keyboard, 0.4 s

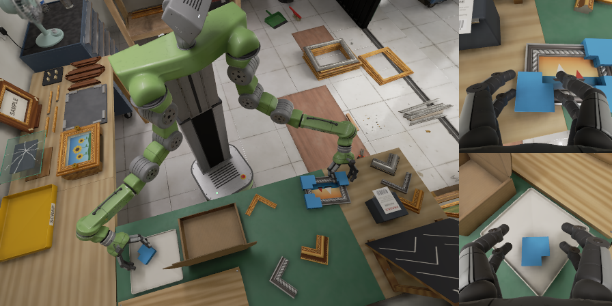R -481 1057 40, 56 75 -35, -54 0 -84, 85, tips 18 -51 146, 18 51 147, -18 51 147, -18 -51 147. L 484 1113 393, 4 74 -67, -100 0 -7, 66, tips 18 41 146, 18 -40 147, -18 -41 146, -18 41 146. Base. Camera 1162, -7 89 45, 100 8 0

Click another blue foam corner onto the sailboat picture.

L> f4
